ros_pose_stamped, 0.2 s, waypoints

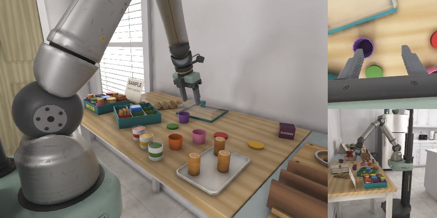R 575 106 114, 31 -3 -95, -7 -100 1, 64. Base. Camera -39 -409 339, 63 71 -31, 74 -67 -1
pose: {position: {x: 0.5748, y: 0.1062, z: 0.1137}, orientation: {x: 0.987, y: -0.032, z: 0.158, w: 0.008}}
gripper: {position: 0.0637}
base: {forward: 0.0000, left: 0.0000, turn_left: 0.000}

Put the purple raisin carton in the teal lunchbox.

pose: {position: {x: 0.6043, y: 0.0541, z: 0.1125}, orientation: {x: 0.987, y: 0.013, z: 0.159, w: 0.001}}
base: {forward: 0.0001, left: 0.0001, turn_left: 0.000}
